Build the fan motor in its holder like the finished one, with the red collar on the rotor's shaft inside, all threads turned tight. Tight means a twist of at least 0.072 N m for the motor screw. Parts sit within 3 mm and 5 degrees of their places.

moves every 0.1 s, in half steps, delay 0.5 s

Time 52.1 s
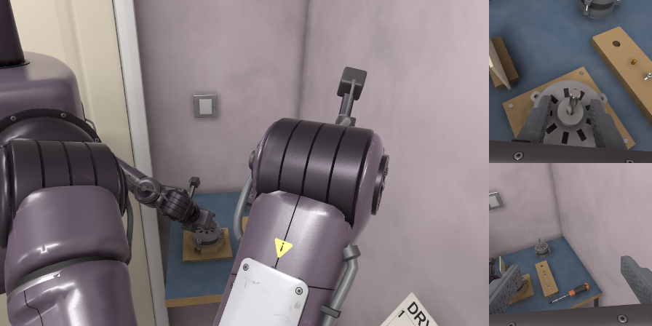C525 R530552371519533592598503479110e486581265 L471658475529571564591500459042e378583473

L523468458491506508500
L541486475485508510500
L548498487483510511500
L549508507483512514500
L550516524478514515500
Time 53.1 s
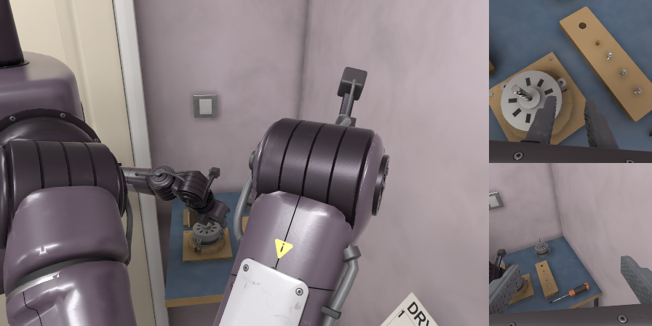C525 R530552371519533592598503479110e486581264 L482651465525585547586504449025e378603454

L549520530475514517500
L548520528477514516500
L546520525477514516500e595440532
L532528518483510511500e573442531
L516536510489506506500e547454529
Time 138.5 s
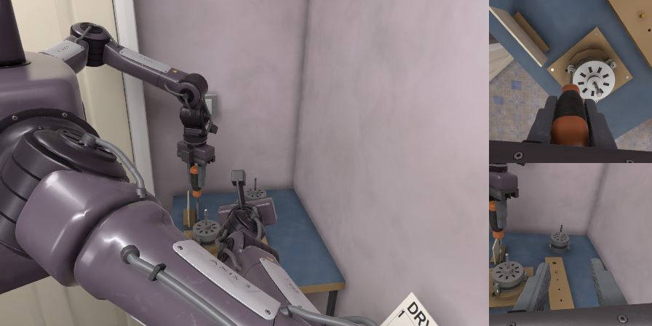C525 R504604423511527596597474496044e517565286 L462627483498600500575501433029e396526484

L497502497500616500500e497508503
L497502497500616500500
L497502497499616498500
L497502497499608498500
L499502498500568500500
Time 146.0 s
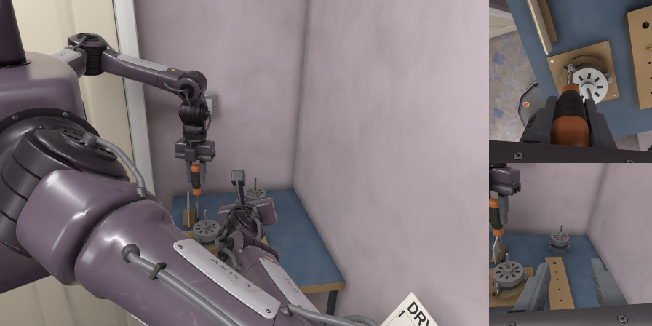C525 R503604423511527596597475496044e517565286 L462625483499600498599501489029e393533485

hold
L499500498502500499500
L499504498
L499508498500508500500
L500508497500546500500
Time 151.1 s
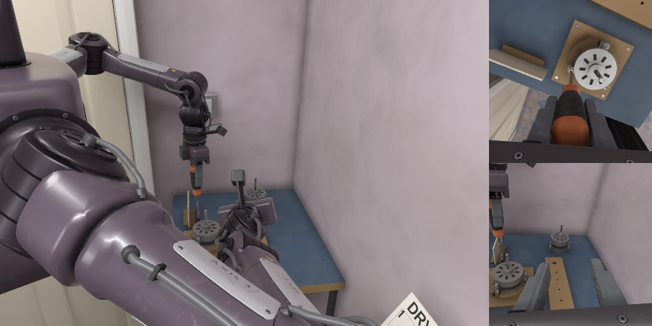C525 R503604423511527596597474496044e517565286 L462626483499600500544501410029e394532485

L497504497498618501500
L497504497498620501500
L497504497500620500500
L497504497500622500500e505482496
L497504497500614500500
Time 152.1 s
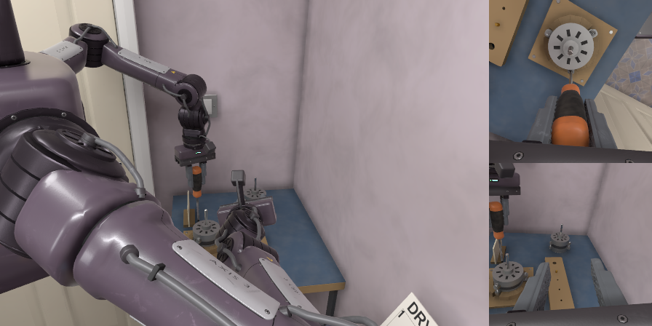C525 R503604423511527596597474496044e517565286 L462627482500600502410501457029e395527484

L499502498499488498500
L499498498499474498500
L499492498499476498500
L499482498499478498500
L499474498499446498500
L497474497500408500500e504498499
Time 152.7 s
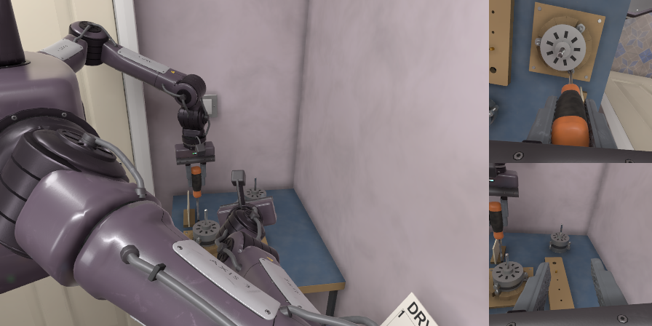C525 R503604423511527596597474496044e517565286 L462627482500600503403501475029e395525484

L496482495500392500500
L497488493500390500500
L494494487498388501500
L493496482500388500500
L492498478500388500500e498504501
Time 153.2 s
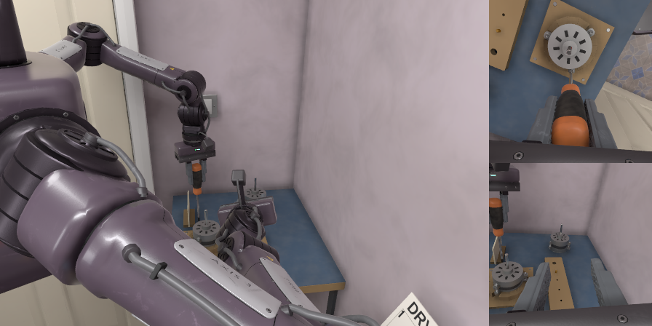C525 R504604423511527596597474496044e517565286 L463624482500600501416501446029e394526484

L492498473499390498500e503492497
L493498469500390500500e504496499
L494498467500388500500e506508501
L499498467500388500500e506500501
L501500469500388500500e512494498
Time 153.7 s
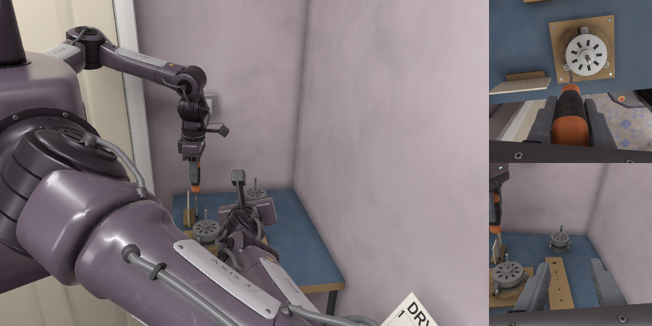C525 R504604423511527596597475496044e517565286 L462621480499600500506501400029e393529485

L505498468500388500500e513502500
L508498468499388498500e513510500
L507498471499388498500e516498497
L510498474499390498500e520494497
L510498477500390500500e522500498
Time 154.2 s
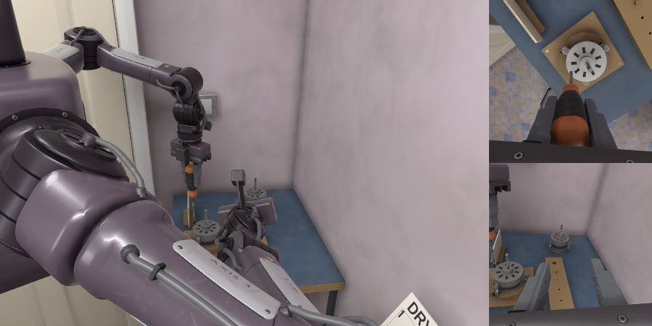C525 R503604423511527596597474496044e517565286 L461621472499600499590500457029e392528485

L506500482498388501500e516510500
L504502486499388498500e512500498
L502508490499388498500e513496497
L501512494499388498500e510508500
L497516497500394500500e511518501
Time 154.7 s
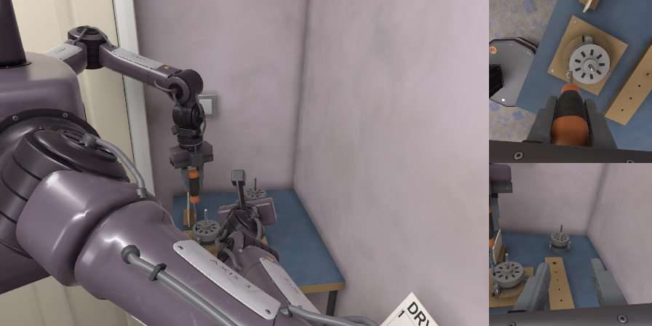C525 R503604423511527596597474496044e517565286 L463621464501600499581500558029e395528485

L497516500500420500500e507516502
L499512498499460498500
L499508498500526500500
L499504498500586500500
L499504498500612500500e506490498
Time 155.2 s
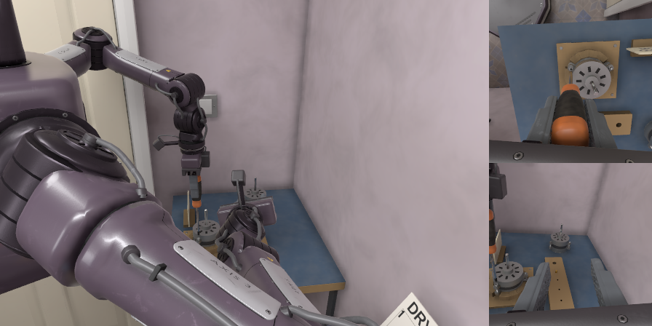C525 R503604423511527596597475496044e517565286 L465623461502600500487500599029e398529484

L499504498500618500500
L499504498500618500500
L497504500499618498500
L499504498499618498500
L497504497500618500500e512486496
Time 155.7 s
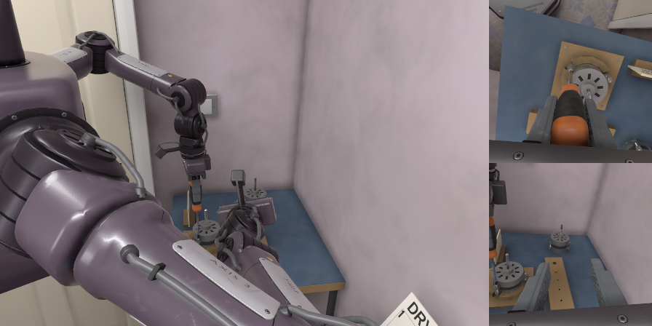C525 R503604423511527596597474496044e517565286 L465626461502600500481500598029e399531485

L497504497500618500500
L497506497499618498500e512482493
L497502497500616500500
L499502496500616500500
L497504497500618500500e507502499
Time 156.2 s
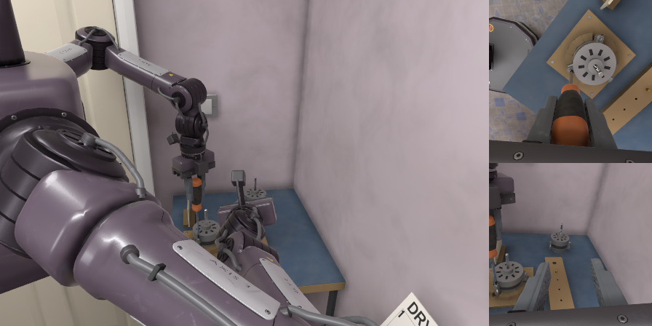C525 R503604423511527596597475496044e517565286 L465626462501600499579500561029e400528484

L497504497497618500500
L497502497497618500500
L497502497499618498500e504504499
L497504497500618500500
L497504497500618500500e500506503
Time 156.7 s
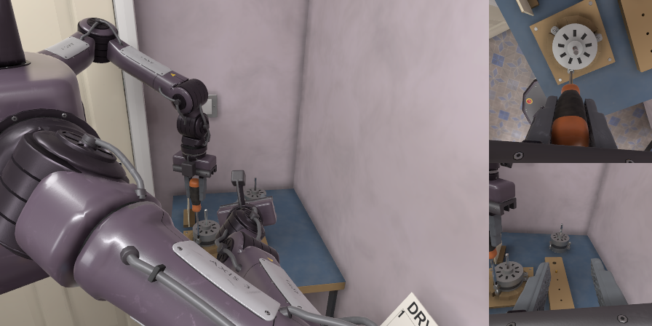C525 R503604423511527596597475496044e517565286 L465626462499600500590501456029e403523482

L497502497500616500500
L497502497498616501500
L496502498498618501500e498502501
L496502498498618501500e492516506
L496502498498618501500
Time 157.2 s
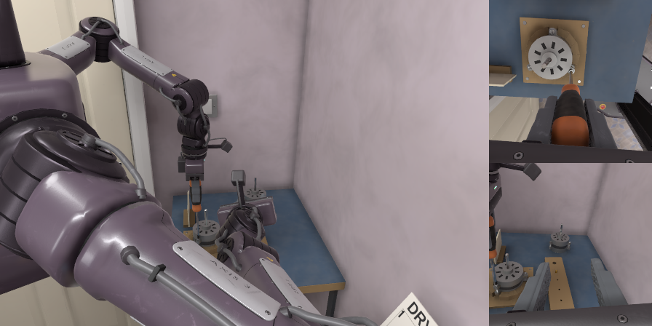C525 R503604423511527596597474496044e517565286 L465626462498600501500501400029e404522482

L496502498500610500500
L496502498500568500500
hold
hold
hold
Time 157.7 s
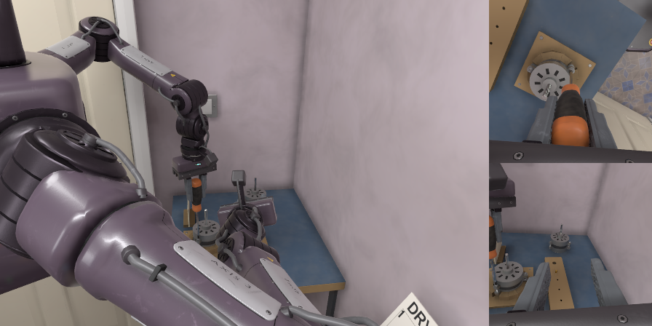C525 R504604423511527596597475496044e517565286 L465626461500600502411501455029e403523482

L497494497499482498500
L499486498499458498500
L499488498497426500500
L499494498498398501500
L499498498500386500500e507512502
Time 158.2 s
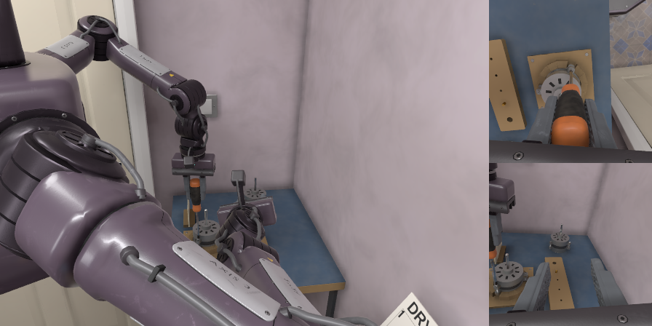C525 R504604423511527596597475496044e517565286 L465626461501600502400501505029e403522482

L497498500500384500500
L497498500500384500500
L497500500500382500500
L499498498500382500500e500512503
L497498500500384500500
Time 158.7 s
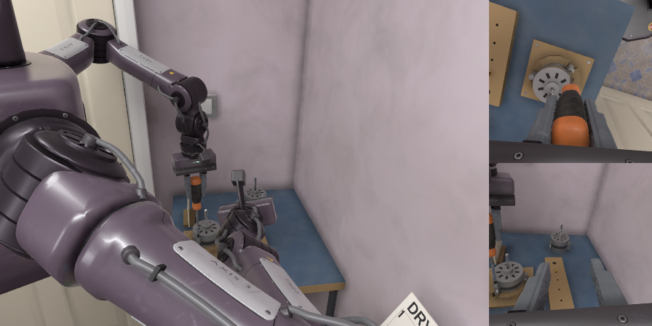C525 R503604423511527596597474496044e517565286 L465625461500600501412500453029e402524483

L499498498500384500500
L497498500500384500500e498500501
L497498500500384500500e502492499
L499498498500382500500
L497500497500382500500
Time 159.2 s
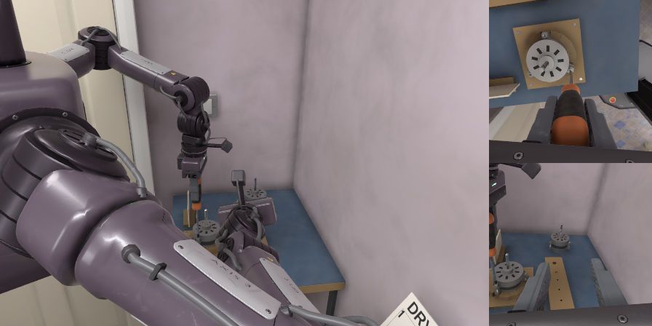C525 R503604423511527596597475496044e517565286 L465625461498600500505500400029e401528484

L496500498500384500500e500498500
L497498500499384498500
L499496498499384498500e496504501
L496498498500382500500
L499498498500382500500e504496499
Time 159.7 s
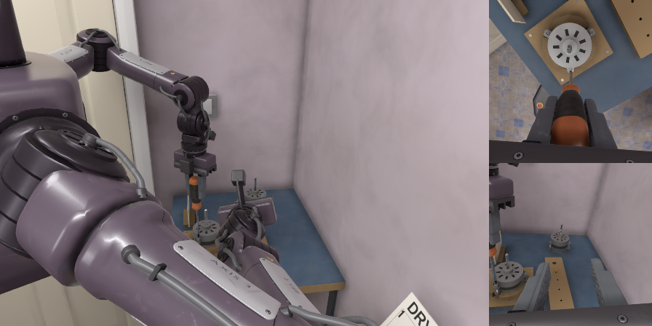C525 R503604423511527596597475496044e517565286 L465625461499600499592500461029e400530484

L497500497498384501500e504490499
L497500497498388501500
L497506497500408500500
L497510500500444500500
L497508500500516500500
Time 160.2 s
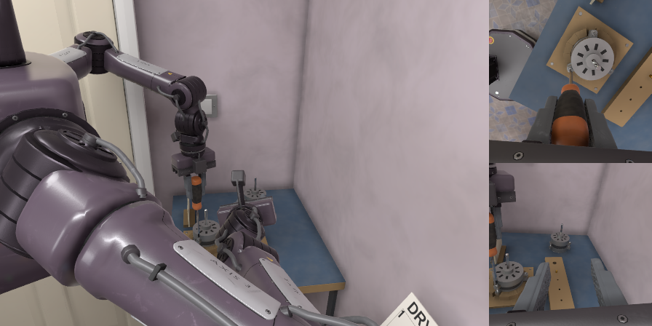C525 R503604423511527596597475496044e517565286 L465625462501600499575500566029e398532485

L499504498500582500500e510488497
L499502498500610500500
L499502498500616500500
L499502498500618500500e512486496
L499502498500618500500
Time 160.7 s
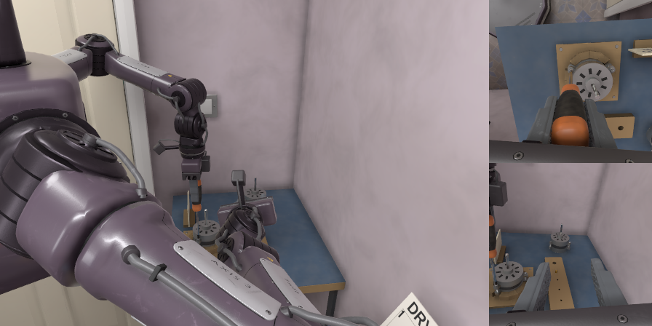C525 R504604423511527596597475496044e517565286 L465626461502600500496500600029e398533485

L499502498499618498500
L499502498499618498500
L499502496500618500500
L499502496500616500500
L497502497499616498500e511482494
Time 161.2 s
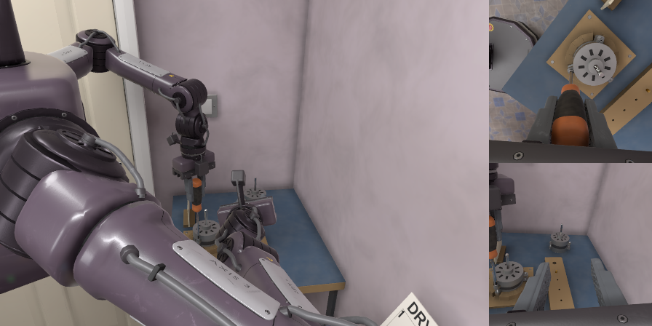C525 R503604423511527596597475496044e517565286 L465626462500600499579500561029e400529484

L497504497499618498500
L499504496499618498500
L499502496500618500500e509500498
L497502497500616500500
L497504497497616500500e500500500
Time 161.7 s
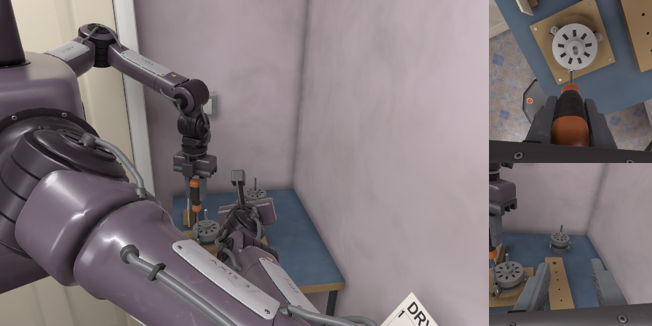C525 R503604423511527596597475496044e517565286 L465626462499600499590501456029e402526483

L497504497498618501500e501506502
L497502497500618500500
L496502498499616498500
L496504498499616498500e497512503
L497502497500618500500
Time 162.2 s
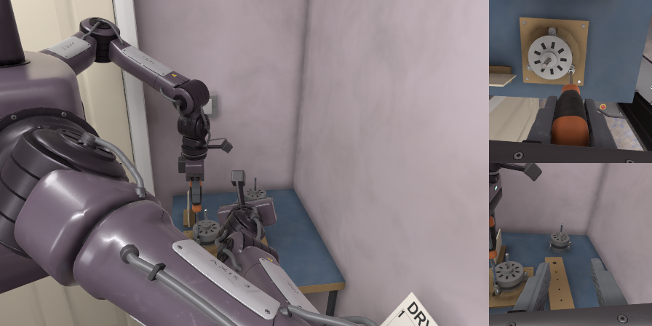C525 R503604423511527596597475496044e517565286 L465626461498600501501501400029e404523482

L499502498498606501500
L499494498498548501500
L497486497500482500500
L497488497499432498500
L499494498499402498500
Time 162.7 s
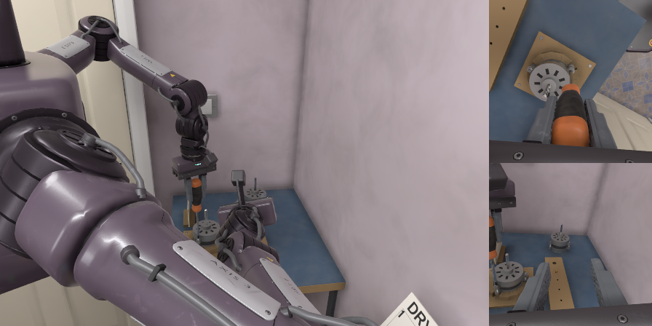C525 R503604423511527596597474496044e517565286 L465626461500600502411501455029e403523482

L497498500500390500500
L497498500500388500500
L499498498500388500500e507504499
L500498500500388500500
L499498498500388500500
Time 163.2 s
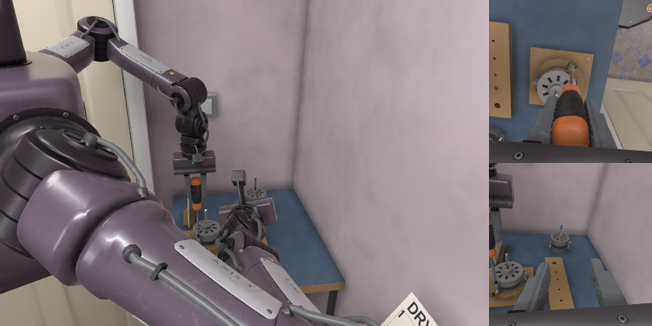C525 R504604423511527596597475496044e517565286 L465625461500600502404501473029e402523482

L496500498499388498500e497514503
L497498500499386498500
L497498500500386500500
L497498500500388500500
L499498498500388500500e503504500
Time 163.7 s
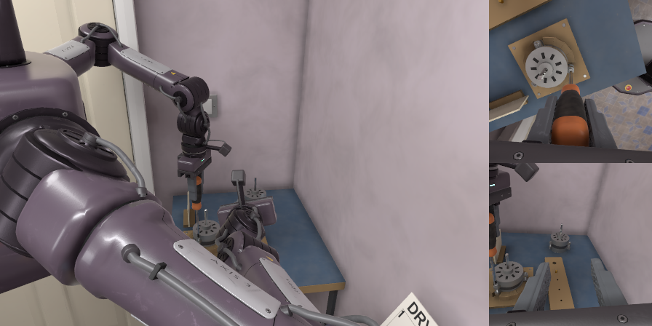C525 R504604423511527596597475496044e517565286 L465625461499600501477501403029e402526483

L499498498500388500500
L499498498500388500500e502492499
L496500498499388498500
L497498500500388500500e498506501
L496498498498388501500
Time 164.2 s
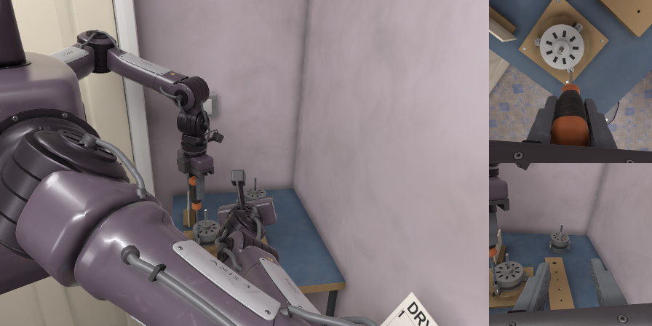C525 R503604423511527596597474496044e517565286 L465625461499600499576500435029e400531484

L499498498500388500500e504498499
L497500497500388500500e506490498
L497498497499388498500
L497498497499386498500
L497500500500394500500e504494499
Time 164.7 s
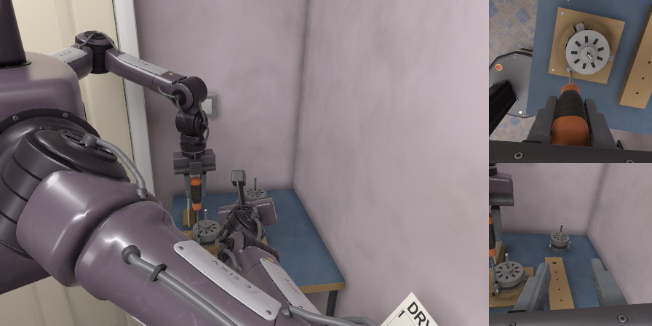C525 R503604423511527596597475496044e517565286 L465625462500600499593500536029e398531485

L497500500500436500500
L499498498500480500500
hold
L499498498500500500500
hold
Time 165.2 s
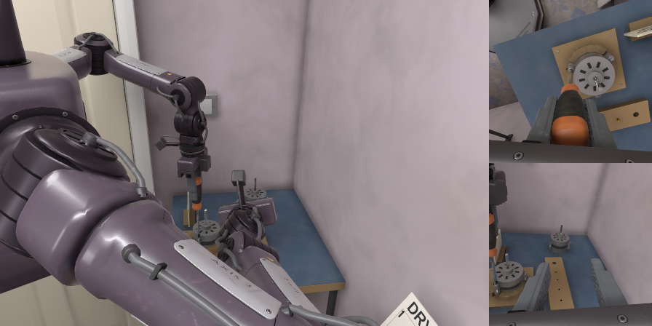C525 R504604423511527596597475496044e517565286 L465625461502600500512500599029e397533485

L499504498
L499510498500508500500
L499508498500550500500e509492498
L499504498500594500500e506482498
L499504498500614500500
L499504498500616500500
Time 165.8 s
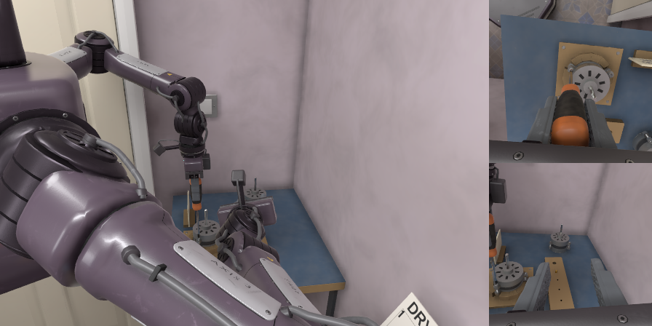C525 R504604423511527596597475496044e517565286 L465625461502600500483500599029e398531485

L499504498500616500500e507482497
L499504498500616500500
L497504497500618500500
L497504497500618500500e513486494
L499504498499616498500e512494496
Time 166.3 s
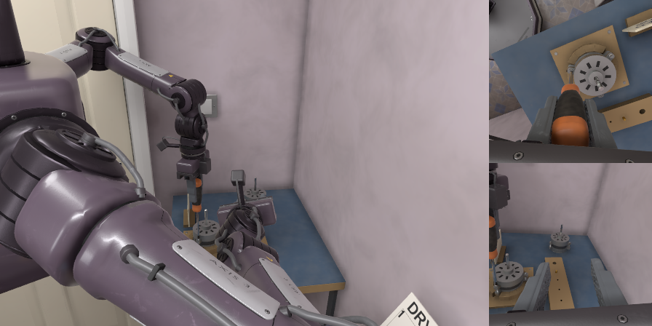C525 R503604423511527596597474496044e517565286 L465627462501600499542500591029e400529484

L497504500499616498500
L497504497500618500500
L497504497500618500500e506506501
L499504498500616500500
L497504500499616498500
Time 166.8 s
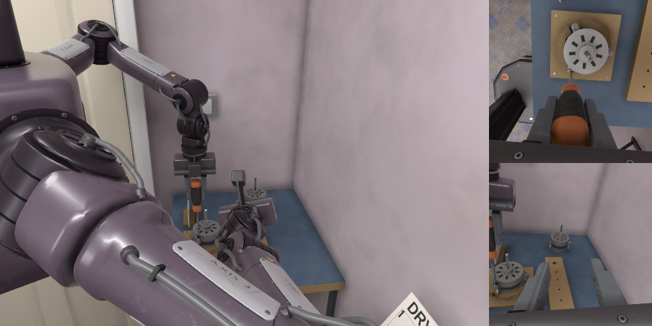C525 R503604423511527596597474496044e517565286 L465627462499600499600501502029e402524483

L497504500499618498500e497506503
L497504497500616500500
L497504497500616500500e501508502
L497504497500618500500
L497504497499618498500
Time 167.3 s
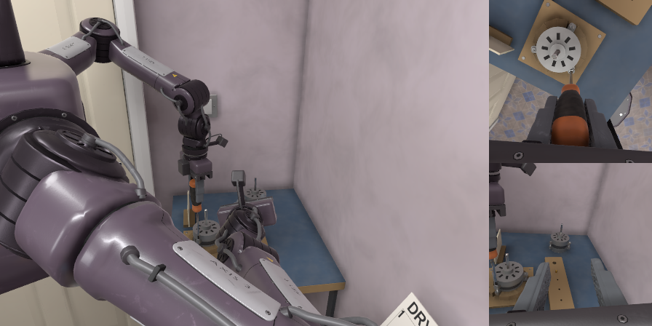C525 R503604423511527596597475496044e517565286 L465627462498600501545501411029e404523482

L497504500499616498500e495512504
L499504498499616498500
L499502498499606498500
L497494497499548498500
L497488497499480498500
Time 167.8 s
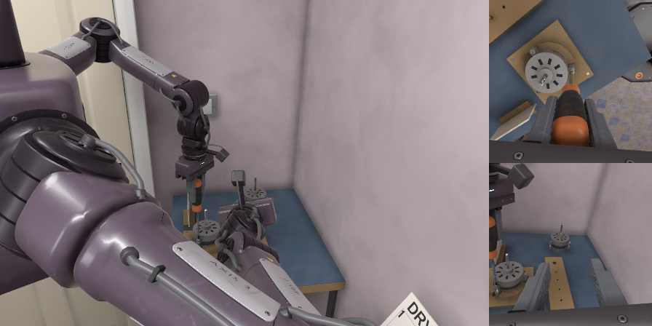C525 R503604423511527596597475496044e517565286 L465627461499600502439501421029e404523482

L499488498500430500500
L499494498500398500500
L499496498500386500500e507514502
L497498500500384500500
L497498500500382500500e506508501
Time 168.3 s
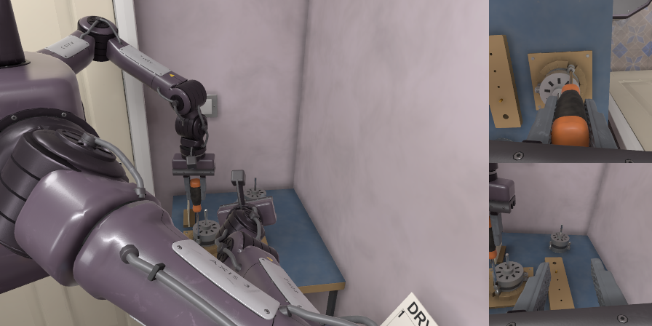C525 R503604423511527596597475496044e517565286 L465626461501600502400501498029e403522482

L497500500500382500500
L499498498499384498500e503510500
L496498498499384498500
L497498500500384500500
L497500500500384500500
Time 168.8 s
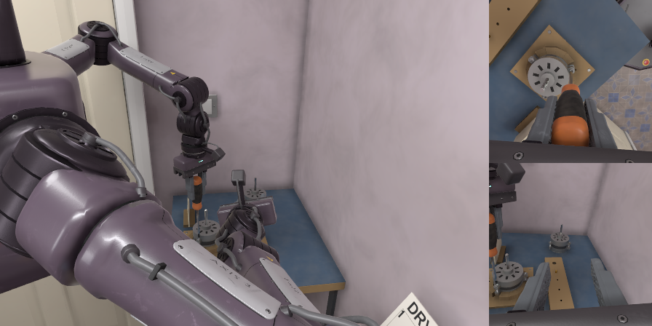C525 R504604423511527596597475496044e517564286 L465625461499600502441501419029e402526483

L499498498500382500500e501512502
L496498498500382500500e503492497
L499498498500384500500
L497498497500384500500
L496498498500382500500e497510503
